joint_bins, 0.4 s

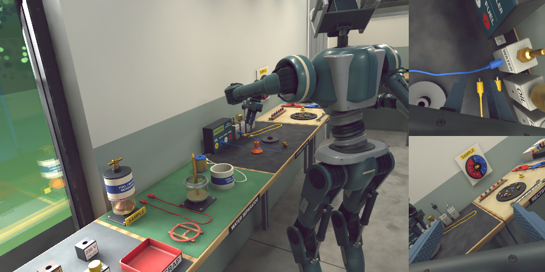R joints -50 -1 46 139 110 -46 125, 279 -341 188, 96 26 -7, 22 -91 -34, 110. L joints 74 23 -82 79 -117 105 -34, 522 165 102, 2 35 -94, 100 3 3, 32. Torso joints 465. Base. Camera -924 919 567, 90 -30 -31, -34 -93 -10

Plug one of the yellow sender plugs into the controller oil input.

128 128 128 128 128 128 128 255 121 93 125 68 126 116 153 73 128 128 128 128
